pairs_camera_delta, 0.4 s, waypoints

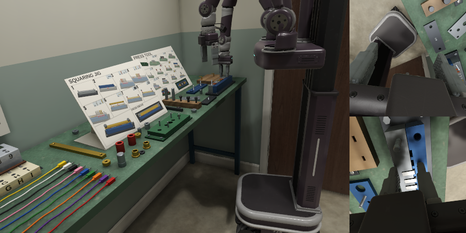R 323 -271 1608, 7 93 37, 86 13 -49, 31. L 162 -261 1153, 9 92 37, -34 -32 88, 94. Base. Camera 1263, -8 -92 -37

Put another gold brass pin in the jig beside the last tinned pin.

R: position x=-22 y=-63 z=+45 rotation rx=-0.2 ry=+0.6 rz=-0.1 | L: position x=+0 y=+0 z=+0 | base forward=+0 left=+0 turn_left=+0.0
